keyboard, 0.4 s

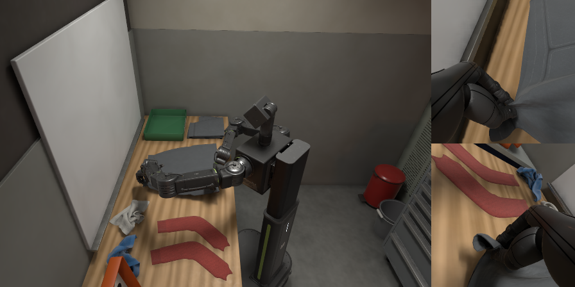R 15 1158 1155, 1 100 -8, -64 -6 -77, 0, tips 13 29 104, 18 40 105, 4 42 107, -11 38 102, -24 40 92. L -387 1193 1244, 1 100 -5, 71 -4 -70, 0, tips 14 -27 104, 18 -40 105, 4 -37 105, -11 -38 102, -24 -40 92. Base. Camera 1254, 1 59 81, 100 -2 0

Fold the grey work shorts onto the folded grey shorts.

R> a1 r32 w31 k4 L> d2 r14 w11 k3
